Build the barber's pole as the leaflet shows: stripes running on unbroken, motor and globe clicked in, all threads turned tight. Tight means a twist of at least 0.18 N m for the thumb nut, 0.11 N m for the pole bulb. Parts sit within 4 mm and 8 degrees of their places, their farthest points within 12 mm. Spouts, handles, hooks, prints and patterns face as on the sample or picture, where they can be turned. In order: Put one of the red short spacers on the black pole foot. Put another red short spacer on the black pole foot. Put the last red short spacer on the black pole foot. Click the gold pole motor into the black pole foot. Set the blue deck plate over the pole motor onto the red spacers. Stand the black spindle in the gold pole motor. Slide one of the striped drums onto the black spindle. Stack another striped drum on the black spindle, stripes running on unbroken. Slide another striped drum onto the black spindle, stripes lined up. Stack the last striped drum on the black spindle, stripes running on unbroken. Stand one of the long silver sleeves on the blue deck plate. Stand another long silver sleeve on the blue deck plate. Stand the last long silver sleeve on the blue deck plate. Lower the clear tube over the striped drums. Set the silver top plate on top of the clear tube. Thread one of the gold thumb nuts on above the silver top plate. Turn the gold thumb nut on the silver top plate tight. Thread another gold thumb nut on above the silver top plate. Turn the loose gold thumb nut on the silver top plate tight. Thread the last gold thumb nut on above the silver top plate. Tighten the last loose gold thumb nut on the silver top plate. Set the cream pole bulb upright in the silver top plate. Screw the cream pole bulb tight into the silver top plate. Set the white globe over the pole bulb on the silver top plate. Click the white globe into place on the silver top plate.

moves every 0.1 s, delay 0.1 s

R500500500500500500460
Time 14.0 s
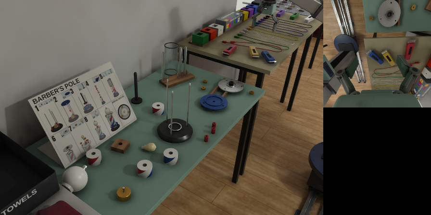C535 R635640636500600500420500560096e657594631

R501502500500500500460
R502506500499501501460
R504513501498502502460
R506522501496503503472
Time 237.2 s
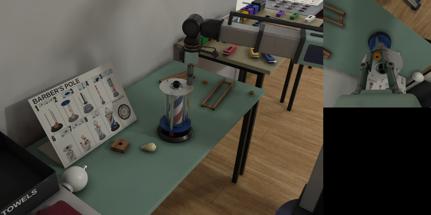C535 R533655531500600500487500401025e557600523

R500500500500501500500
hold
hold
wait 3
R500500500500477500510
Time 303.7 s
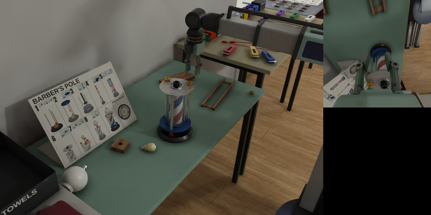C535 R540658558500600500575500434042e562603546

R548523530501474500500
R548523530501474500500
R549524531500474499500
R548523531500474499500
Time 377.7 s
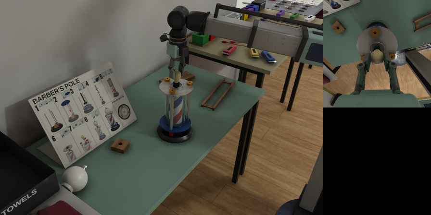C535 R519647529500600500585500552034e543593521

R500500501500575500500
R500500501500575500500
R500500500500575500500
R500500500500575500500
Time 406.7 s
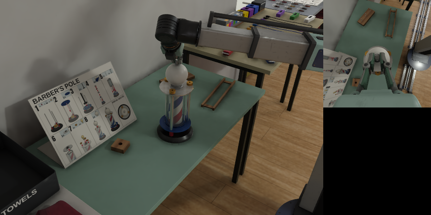C535 R519631527519576562596500470014e532591489

hold
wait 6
R501499501
hold
R501500501
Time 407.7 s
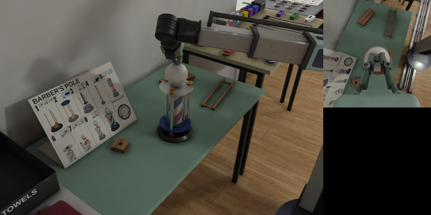C535 R519631527519576562596500471014e532590489

R501502500
R500504500
R500504500
R500503500
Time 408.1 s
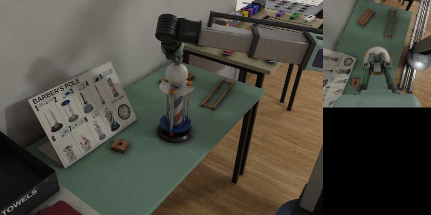C535 R519631527519576562596500471014e533591490

hold
hold
R500500500
R500498500
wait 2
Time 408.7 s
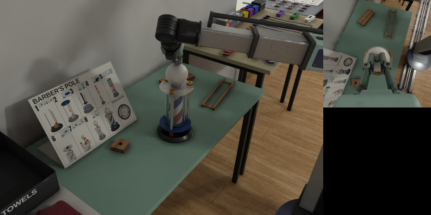C535 R519631527519576562596500471014e533591489

hold
R500499500
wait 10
R499501500
R499502500
R499503500
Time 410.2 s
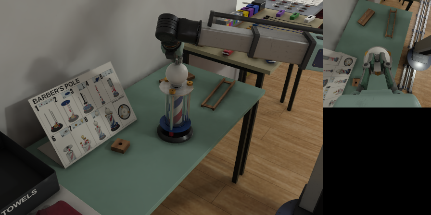C535 R519631527519576562596500471014e533590490

R500504500
hold
hold
hold
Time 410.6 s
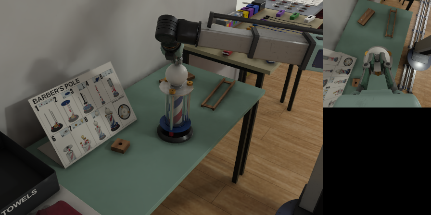C535 R519632527519576562596500471014e533591490

hold
R500501500
R500502500
hold
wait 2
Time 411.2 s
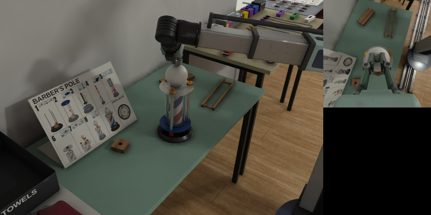C535 R519632527519576562596500471014e533592490

R500500500500500500518
hold
hold
hold
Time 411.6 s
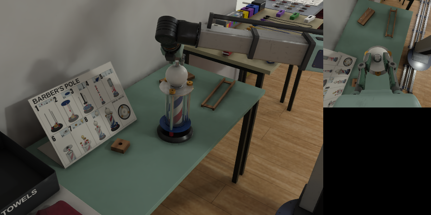C535 R519632527519576562596500471033e533592490

R500500500499500500500
R500500500498500501500
R500500500495500501500
R501500500491500503500
R501500501487500504500
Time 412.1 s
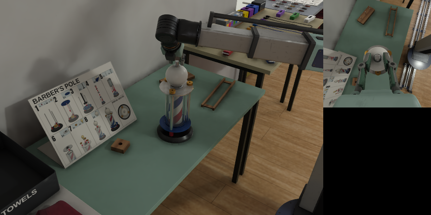C535 R519632527518578559596500471032e533591490

R501500501482500505500
R500500501479500506500
R500500501477500506500
R500501501476500507500
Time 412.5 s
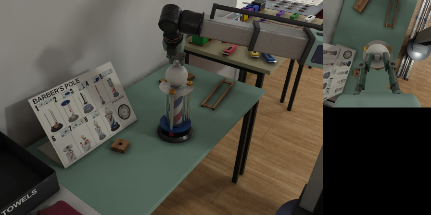C535 R519632528513589543596500471032e535586498

R501501502476500507500
R500501502476500507500
R500500501478500506500
R500501501480500506500
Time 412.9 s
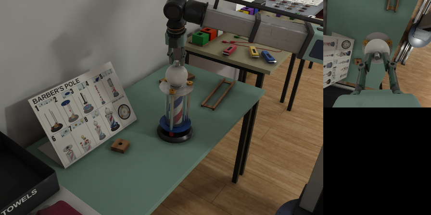C535 R519633528506598518596500471032e539582510

R500501501485500504500
R501501501490500503500
R500500501494500502500
R500500500
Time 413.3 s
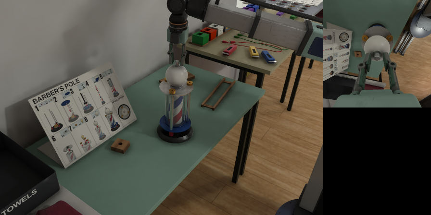C535 R519633529501600502596500471032e542581520

hold
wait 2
R500500500500500500474
hold
hold
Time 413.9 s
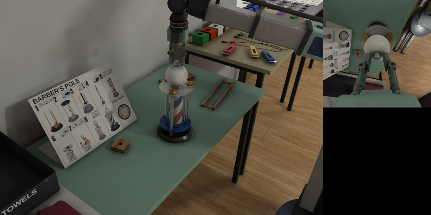C535 R519633529500600500596500471032e543581521

hold
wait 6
R500503500
R500506500
R500509500
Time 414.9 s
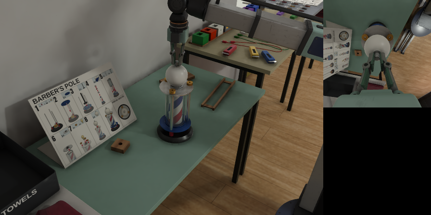C535 R519633529500600500596500471015e543581521

R500513500
R500515500
R500517500
hold
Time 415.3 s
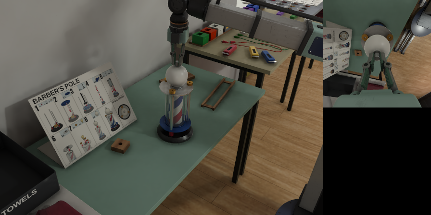C535 R519633528499600500596501471015e542581521

R500517500500500499500
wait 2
R500512500
R500508500
R500503500
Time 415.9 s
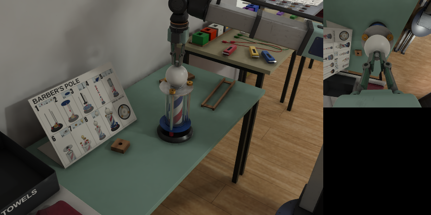C535 R519633528499600500596501471015e543581521

R500498500
hold
R500497500
hold
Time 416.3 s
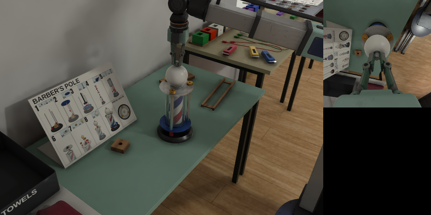C535 R519633528499600500596501471015e543581521

hold
R500497500500500499540
R500497500500500499540
R500498500500500500540
R499501500500500500540
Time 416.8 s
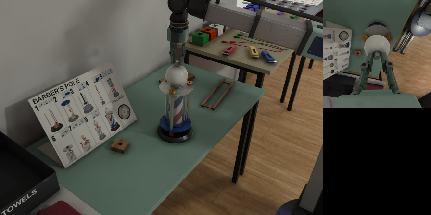C535 R519632528500600500596500471032e543580521

R500501500500500500540
R500500500500500500532
hold
hold
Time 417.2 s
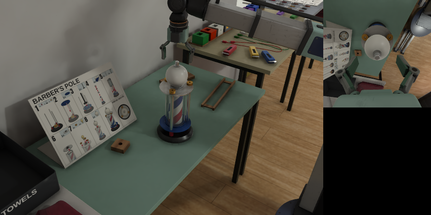C535 R519633528500600500596500471096e543580521

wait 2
R500498500
R500493500
R500482500
R500470500
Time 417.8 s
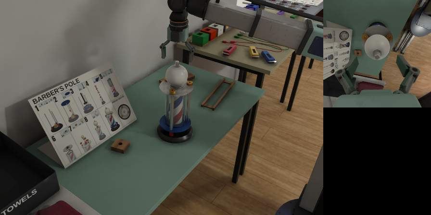C535 R519631529500600500596500471096e543580521

R500458500
R500451500
R500453500
R500463500
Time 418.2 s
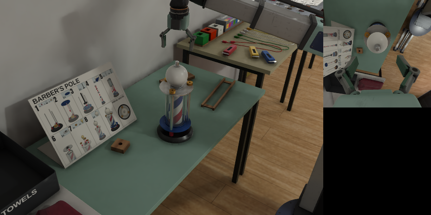C535 R519618529500600500596500471096e542570521

R500476500
hold
hold
hold
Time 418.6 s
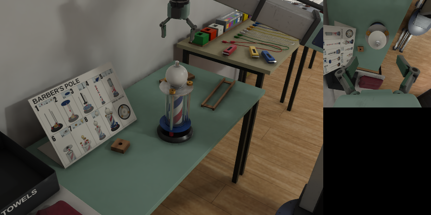C535 R519610529500600500596500471096e542561521

hold
hold
hold
hold
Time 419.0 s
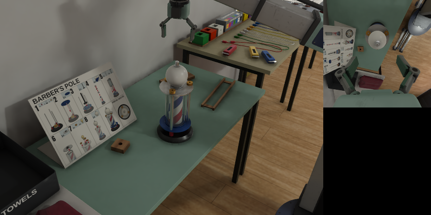C535 R519610529500600500596500471096e542561521

hold
hold
hold
hold
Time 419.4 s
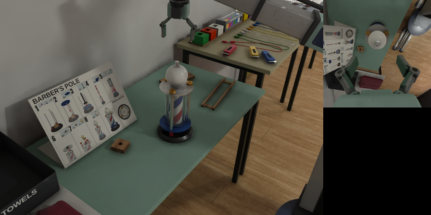C535 R519610529500600500596500471096e542561521

done
